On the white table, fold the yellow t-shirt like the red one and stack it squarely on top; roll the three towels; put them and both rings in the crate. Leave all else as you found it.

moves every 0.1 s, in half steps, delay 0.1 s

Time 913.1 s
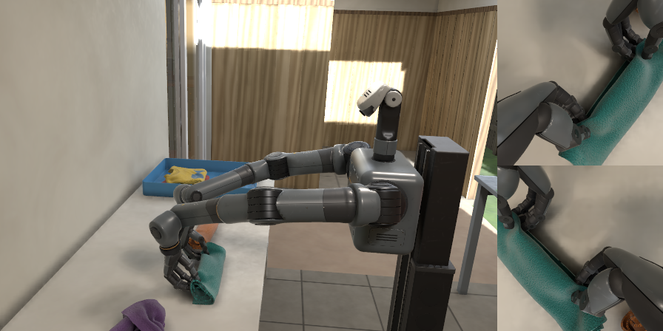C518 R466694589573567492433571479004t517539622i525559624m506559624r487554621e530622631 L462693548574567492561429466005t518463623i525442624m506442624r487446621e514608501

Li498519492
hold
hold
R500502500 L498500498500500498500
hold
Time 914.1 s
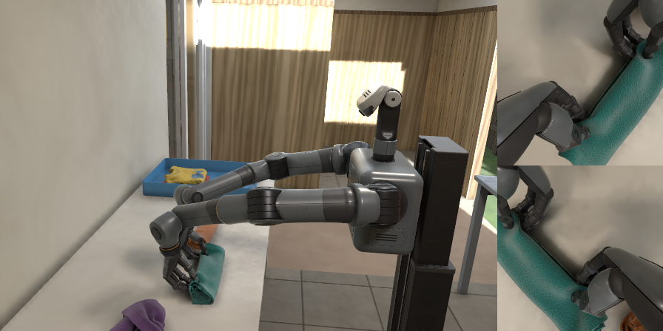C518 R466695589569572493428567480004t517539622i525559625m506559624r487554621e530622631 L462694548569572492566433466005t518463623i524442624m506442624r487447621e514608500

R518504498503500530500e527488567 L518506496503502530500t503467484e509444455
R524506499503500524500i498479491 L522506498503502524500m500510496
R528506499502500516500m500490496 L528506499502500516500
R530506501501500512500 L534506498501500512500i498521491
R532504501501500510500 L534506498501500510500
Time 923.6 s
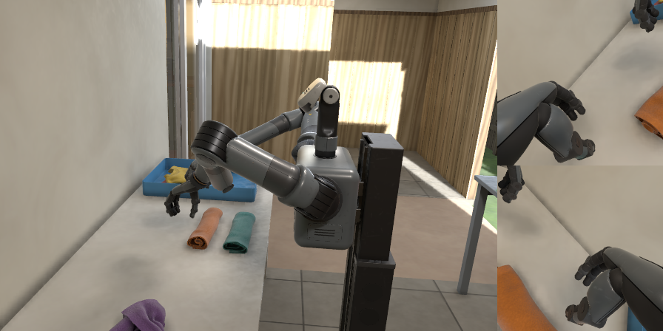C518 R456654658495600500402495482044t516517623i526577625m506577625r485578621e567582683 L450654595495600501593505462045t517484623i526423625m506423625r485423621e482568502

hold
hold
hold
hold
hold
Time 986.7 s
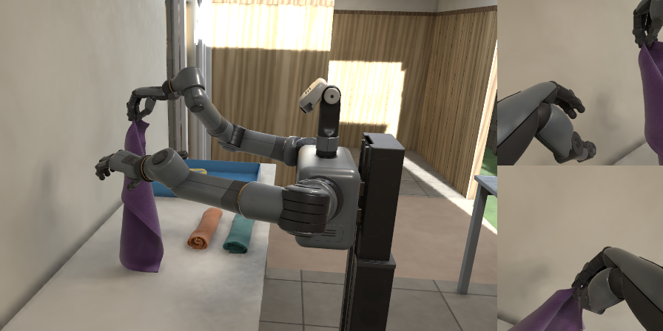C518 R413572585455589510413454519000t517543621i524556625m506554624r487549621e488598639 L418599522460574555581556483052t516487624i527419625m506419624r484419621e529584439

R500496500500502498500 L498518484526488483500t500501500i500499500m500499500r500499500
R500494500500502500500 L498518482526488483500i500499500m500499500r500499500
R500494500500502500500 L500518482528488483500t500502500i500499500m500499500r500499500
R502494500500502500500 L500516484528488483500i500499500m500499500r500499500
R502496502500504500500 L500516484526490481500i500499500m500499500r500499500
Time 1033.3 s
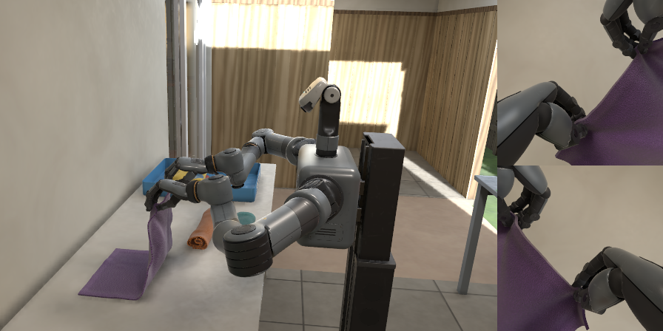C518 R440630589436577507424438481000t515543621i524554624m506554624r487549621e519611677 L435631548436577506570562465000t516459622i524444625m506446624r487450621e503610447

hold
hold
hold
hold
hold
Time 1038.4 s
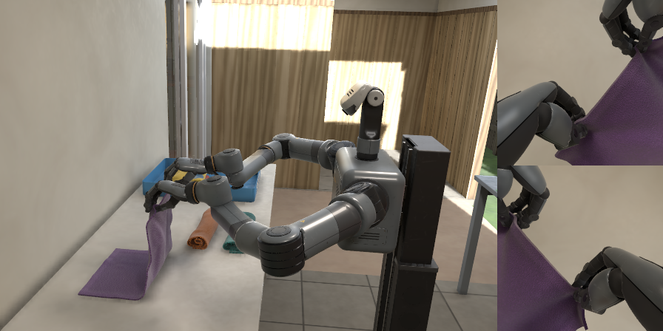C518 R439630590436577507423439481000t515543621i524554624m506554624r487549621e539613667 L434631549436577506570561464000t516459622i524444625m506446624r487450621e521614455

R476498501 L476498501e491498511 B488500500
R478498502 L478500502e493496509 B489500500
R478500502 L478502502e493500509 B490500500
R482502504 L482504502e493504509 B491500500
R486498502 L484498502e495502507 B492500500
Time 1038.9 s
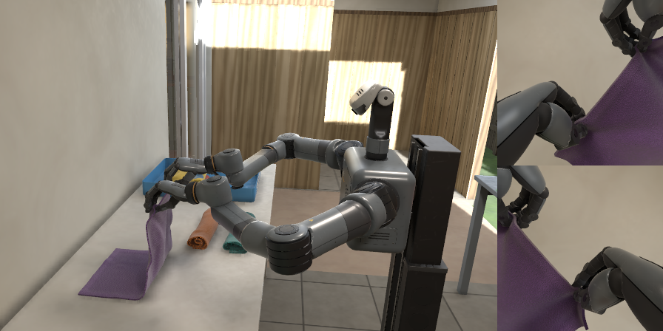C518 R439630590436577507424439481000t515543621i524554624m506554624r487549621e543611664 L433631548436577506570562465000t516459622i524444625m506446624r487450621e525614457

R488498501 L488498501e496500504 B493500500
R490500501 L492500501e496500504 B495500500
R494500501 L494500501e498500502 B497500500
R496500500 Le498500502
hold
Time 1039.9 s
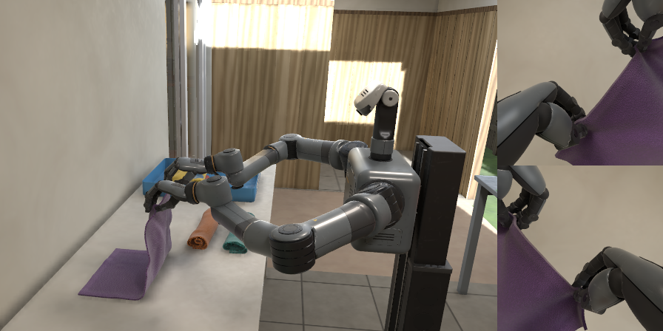C518 R439630590436577507424438480000t515543621i524554624m506554624r487549621e545612662 L433631548436577506570562465000t516459622i524444625m506446624r487450621e527614458

hold
hold
R514512498 L514512498
R528524497 L528524497
R534530496 L534530496500500498500
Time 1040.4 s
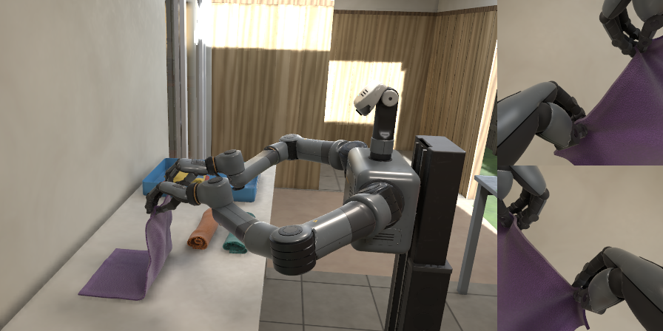C518 R441632590436577507424439480000t515543621i524554624m506554624r487549621e546612663 L435633548436577506570562465000t516459622i524444625m506446624r487450621e528615458

R534530494500500498500 L532528495
R532530495 L532530495
R532530497 L532532497500500498500
R532532497500500498500 L532530497
R532532495e513508511 L532528497
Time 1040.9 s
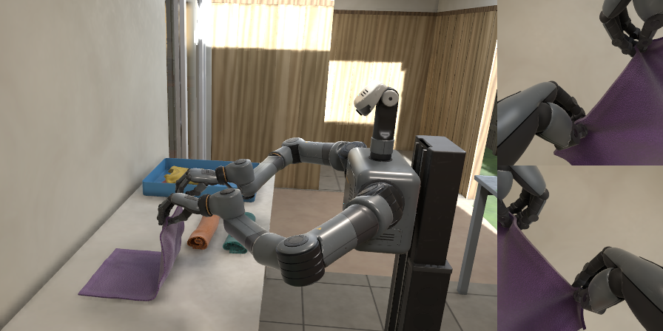C518 R449640588437577507423439480000t515543621i524554624m506554624r487549621e549617666 L444641547437578507571561465000t516459622i524444625m506446624r487450621e531619454

R532530497 L532530497
R532528495500500498500 L532530495500500498500e513506489
R532532495 L532530497e513506489
R532532497 L532530497500500498500e513506489
R532530497 L532530497
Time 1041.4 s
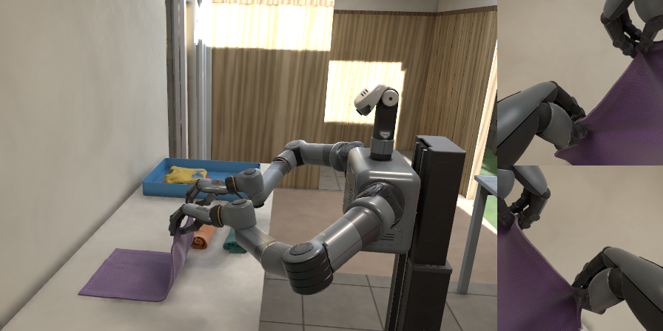C518 R458648587438578507422440481000t515543621i524554624m506554624r487549621e552620668 L452649546438578507572560465000t516459622i524444625m506446624r487450621e535621451

R532530497500500498500 L532530497
R534530494 L532530497500500498500
R532530495 L530530495
R530530497500500498500 L530528497500500498500
R528530497 L528530497
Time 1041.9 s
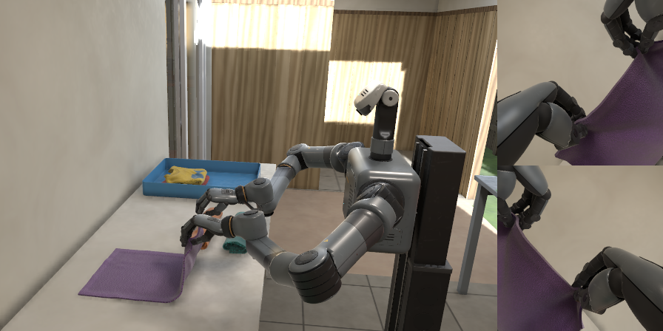C518 R466656586439579506422441481000t515543621i524554624m506554624r487549621e556624669 L460656545439579506572559465000t516459622i524444625m506446624r487450621e539625448

R528530497500500496500 L528528497500500496500
R528528497e506506501 L528528499
R528530497500500496500 L528528497500500498500
R528530497 L528528497500500498500
R530530497500500496500 L526526497500500496500
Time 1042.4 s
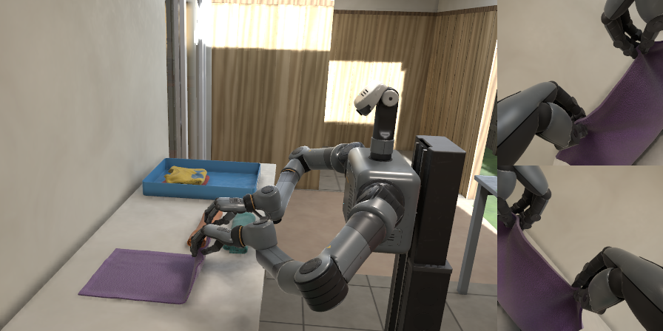C518 R474664585441580506420443481000t515544621i524554624m506554624r487549621e558627670 L468665544440580506574558465000t516459622i524444625m506446624r487450621e542628447

R530530497 L526526499e508504495
R528528497502500498500 L528528497500500496500
R528530497 L528528497
R528530497500500496500 L528528497500500498500
R528530497 L528528497500500498500
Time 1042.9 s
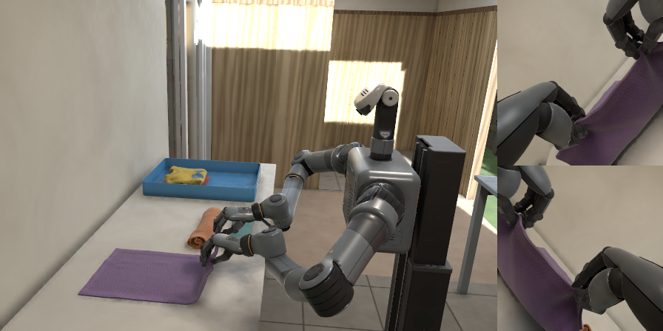C518 R482672584443582506419445480000t515544621i524554624m506554624r487549621e561631670 L476673543443582506575555465000t516459622i524444625m506446624r487450621e545631446

R528528497 L528528497500500496500
R528528497500500496500e506508499 L526526497
R524524497 L524522497500500496500
R518518498500500496500 L520518498
R518518498500500496500 L518516498500500496500
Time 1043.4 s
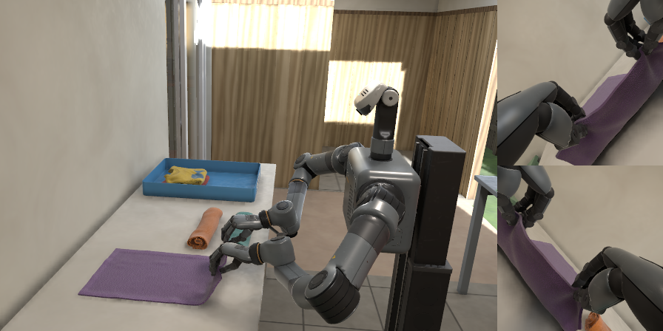C518 R489679584445583506418447481000t515544621i524554624m506554624r487549621e564634670 L483680543445583506577553465000t516459622i524444625m506446624r487450621e548634445

R518518498500500496500 L516516498500500496500
R518518498500500496500 L518516498500500496500
R518516498500500496500 L518516498500500496500e502500498
R518516498500500496500 L518516498500500496500
R518518498499500494500 L518514498500500496500
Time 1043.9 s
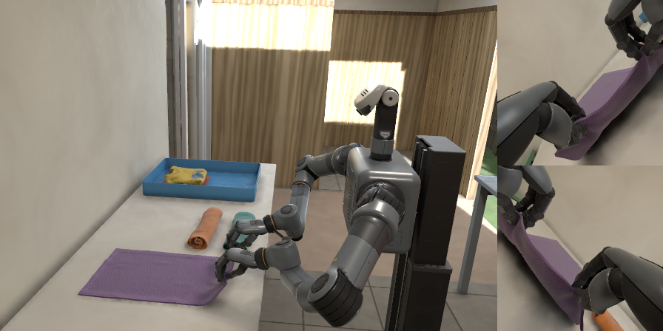C518 R494684583448585505416450481000t515544621i524554624m506554624r487549621e566637671 L487684542448585505579550464000t516459622i524444625m506446624r487450621e550635444

R518518498 L518514500500500496500
R518516498500500496500 L518516498500500496500
R516516500500502496500e502502500 L518516498499500494500
R516518498500502496500 L518516498
R518518498500500496500 L518516498500500496500
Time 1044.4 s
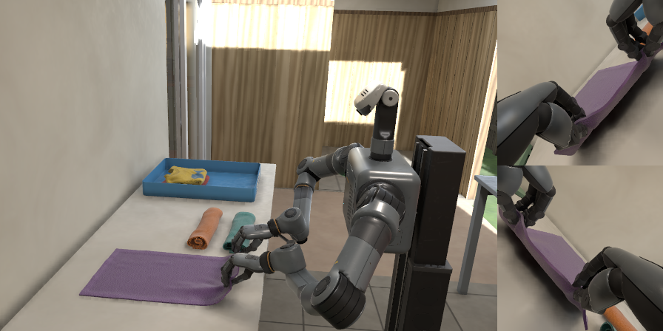C518 R499689583451587505414453482000t515544621i524554624m506554624r487549621e567638670 L492688542452587505581547464000t516459622i524444625m506446624r487450621e551636444

R518516498500500496500 L516516498500500496500
R510508499 L510508499
hold
hold
R500500500
hold
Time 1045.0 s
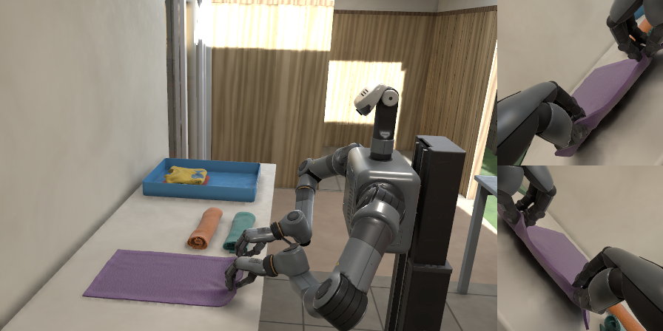C518 R502692582453588505413455482000t515544621i524554624m506554624r487549621e568640670 L495691541453588505582545464000t516459622i524444625m506446624r487450621e552637444

R500500500500500498500 L500500500500500498500
R496498500498500486500 L496498500497500488500
R492494501497500474500 L494496501495502474500
R490492501497500468500 L492494501496502466500
R488492501496502466500 L492494501496502466500e472462501
R490492499496502466500e472466499 L494494501496500466500
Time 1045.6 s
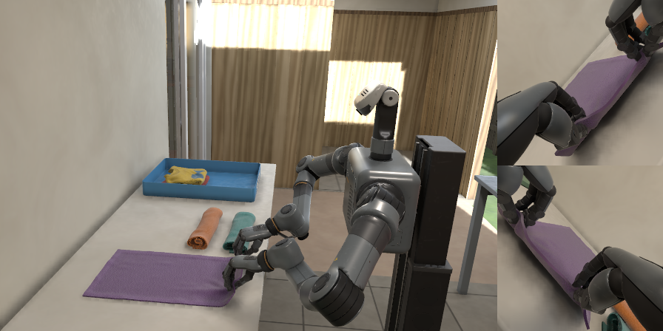C518 R501691583468595503407469482000t515544621i524554624m506554624r487549621e566636671 L494691541468595503587531463000t516459622i524444625m506446624r487450621e550634444

R490492499496500466500 L494496501496500466500
R490492499496500466500 L492496499496500466500
R490494501496502466500 L492496499496500466500
R490494501494502466500 L494496501496502466500
R488494499494502466500 L492496501497502468500
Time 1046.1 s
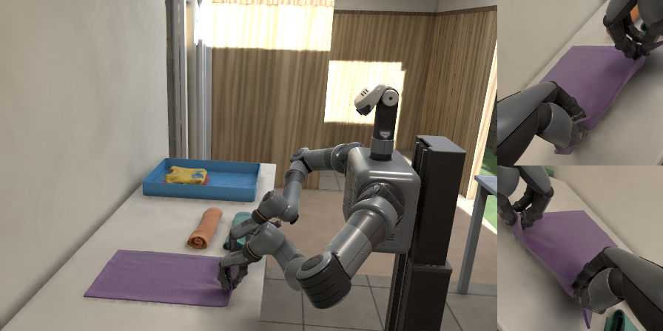C518 R499690582498600500401498484000t515544621i524554624m506554625r487549621e559628670 L493690541498600500592501462000t516459622i524444625m506446624r487450621e542625446

R484498502497500472500 L488498501497498472500
R478500500498498478500 L482502502497496476500
R474504503498496480500 L480504502498496478500
R474502503498496480500 L480504502498496480500
R474504503498498480500 L478504502498496480500t506471485
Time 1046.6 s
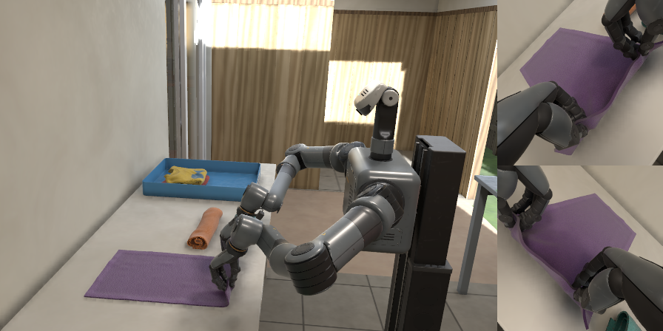C518 R495690583523597498404522482000t515544621i524554624m506554625r487549621e553624667 L490690542523597497590478463000t516459622i524445624m506446624r487450621e536621450

R474504501498498480500 L478504500498496480500
R474504503498496480500e474486481 L478504500498498482500
R474504503498496480500e474490479 L480504502498498482500e478494522
R474506503498498482500e475498477 L480506502498496482500e480496522
R476508501498498486500 L480508500498496484500e482500522
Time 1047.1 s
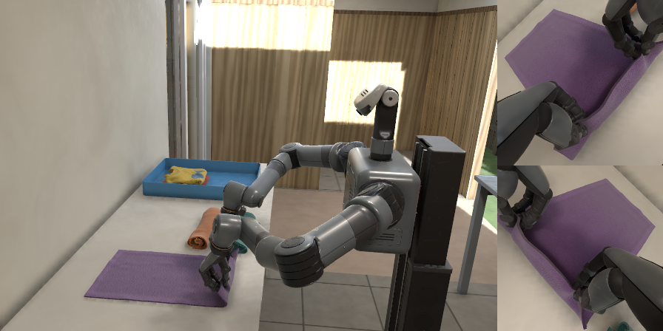C518 R488691583541591497411539479000t515544621i524554624m506555625r487549621e547621662 L485691542541591497585461466000t516459622i524445624m506446624r487450621e530620456

R476510503498498486500 L480510502500498486500
R478510502500498486500 L480508502500498486500
R478510500500498486500 L480508502498498486500
R478512500498496486500 L480510500498498484500
R476512503498496484500 L480510500498498484500
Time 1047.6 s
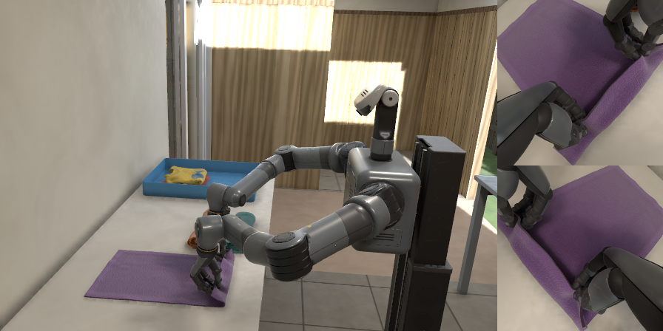C518 R483693584553585497417551477000t515544621i524554624m506555625r487549621e541622655 L480693543553584497580449468000t516459622i524445624m506446624r487450621e525621462

R478510502498498486500 L480508502498498486500
R486506502499500492500 L488504503501498492500
L496502500
hold
hold
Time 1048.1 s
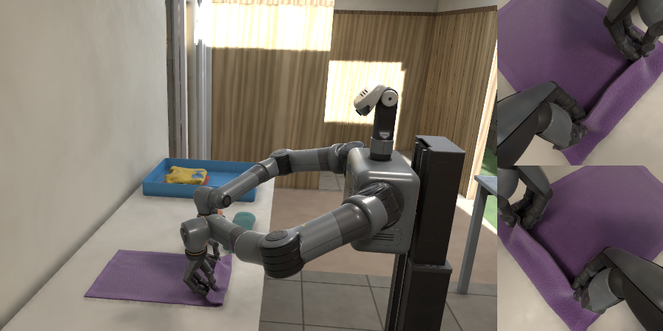C518 R478695584561579497423559475000t515544621i524554624m506555625r487549621e537624649 L477695543562578498574441470000t516458622i524445624m506446624r487450621e523623467

R500500500
Rt506527486 L500500500
R498500500500500502500t505523489i499485493m500492496r500501500 L498498500498502504500t505475489i499516493m500508497r500499500
R496498500501502508500t503510497i499492497m500496498r500504500 L492496501499502510500t503488496i499508497m500503499r500496500
R494496503502504514500t502492502i500505500m500505500r499508500 L488494501502504514500t502505501i500497500m500495500r499489500
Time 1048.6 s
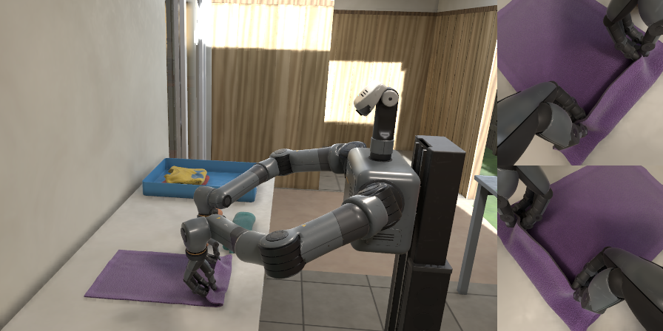C518 R478695584561580497423558475000t515544621i524554624m506555625r487549621e537624649 L477695543561579497575441469000t516458622i524444625m506446624r487450621e523623467

R494496503502504516500i500503500m500501499r499506500 L490496501502504514500t501505502i500499500m500498500r499494500
R494498503502502518500t502488502i501506500m500505499r499509500 L492498501500502518500t501510502i501494500m500493500r499492500
R494498501500500522500t501493501i500503500m500501500r500503500 L494500501501500524500t500506501i500497500m500498500r500499500
R496498500501500526500t500492500i501506500m500506500r499507500 L496498500503500526500t500507500i501494500m500494500r499494500
R498500500503500528500t500499500i500501500m500501500r500502500e519496524 L498498500503500526500t500500499i500499500m500501500r500499500
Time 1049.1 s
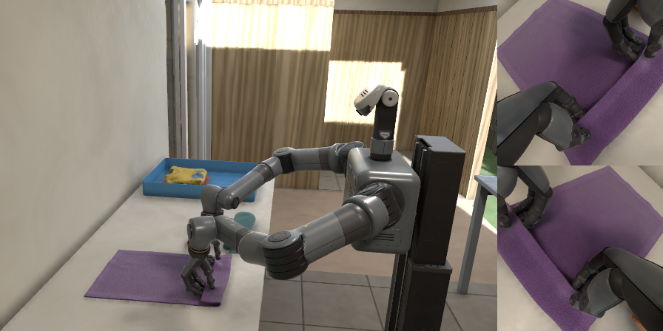C518 R476695585547588497414545478011t517533624i525561624m506560624r486560621e540624654 L473694543547588497583455467011t517467624i525439625m506439625r486440621e524622464

R498500502503500528500t499495500i500505500m500506500r499507500 L498500500501500528500t500505500i500495500m500495500r499494500
R498498500501500528500t500499500i500501500m500502500r500502500 L498500500501500528500t500501500i500499500m500499500r500499500
R500494500501500526500t500494500i501506500m500507500r499507500 L500494500501500526500t500506500i501495500m500493500r499494500
R504486500503500524500t500499500i500502500m500502500r500501500 L504486502503500524500t500502500i500498500m500498500r500498500
R512482499502500520500t500494500i501506500m500506500r500505500 L510482499502500522500t500506500i501495500m500494500r499494500e516494478
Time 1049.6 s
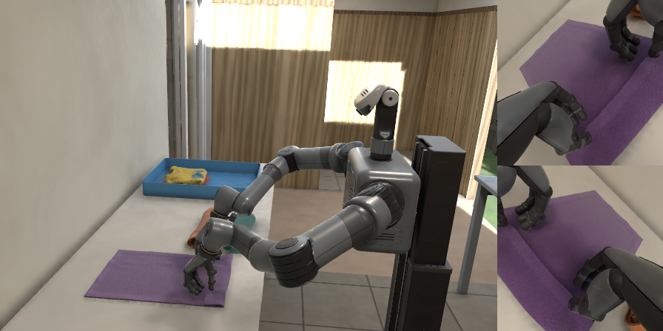C518 R475694585523597499405522478021t517528624i525565624m506565624r486566621e545624660 L472694543524597498592477467020t517471624i525435625m506435625r486435621e529623458

R520486500502500518500t500499500i500501500m500501500r500501500 L520484498502500518500t500501500i500499500m500499500r500499500
R524488499502500518500t500494500i501505500m500506500r499506500 L524486497500500518500t500506500i501495500m500495500r500495500
R526488499500500518500t500499500i500501500m500501500r500501500 L526488497500500518500t500501500i500499500m500499500r500499500
R526488497500500518500t500495500i500504500m500504500r500504500 L526488497502500518500t500505500i500495500m500495500r500495500
R526488497502500518500i500503500 L526486497502500516500t500504500
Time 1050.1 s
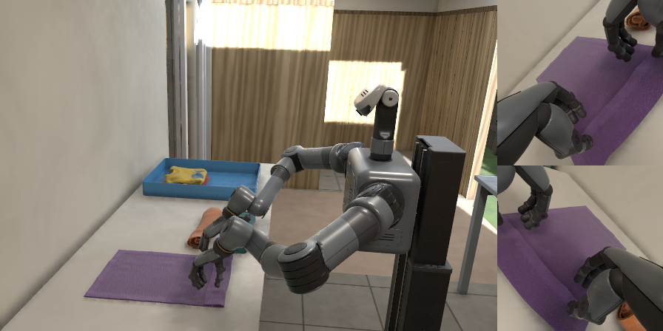C518 R478691584507600500403507478031t517523624i526571624m506571624r485571621e551625665 L476690543507600499594493467030t517476624i526430625m506430625r485430621e534623453

R518490498501500512500e511498509 L518490498501500512500
R508496499
L500502500
hold
hold
